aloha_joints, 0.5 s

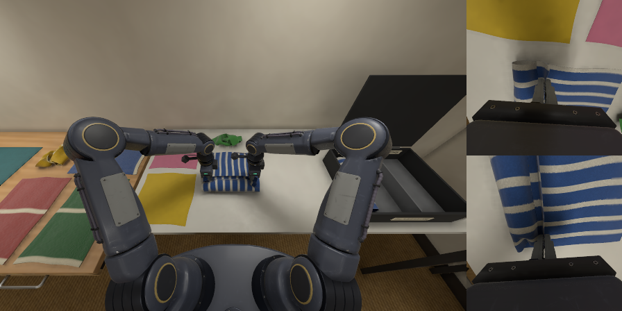R joints 3 47 27 97 -48 57 -40, 474 -89 46, 0 1 -100, 100 1 0, 2. L joints 5 44 25 99 -46 56 137, 473 115 46, 0 0 -100, 100 1 0, 3. Torso joints 496. Base. Head 0 49. Camera 51 0 687, 66 0 -75, 0 -100 0
[0.086, 0.775, 0.439, 1.727, -0.807, 0.970, 2.399, 0.02, 0.056, 0.818, 0.476, 1.701, -0.834, 0.993, -0.694, 0.02, 0.496, 0.000, 0.000, 0.000, 0.001, 0.851]

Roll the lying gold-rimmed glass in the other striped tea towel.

[0.082, 0.822, 0.421, 1.669, -0.819, 0.968, 2.379, 0.34, 0.053, 0.864, 0.463, 1.640, -0.842, 1.004, -0.716, 0.32, 0.496, 0.000, 0.000, 0.000, -0.002, 0.850]
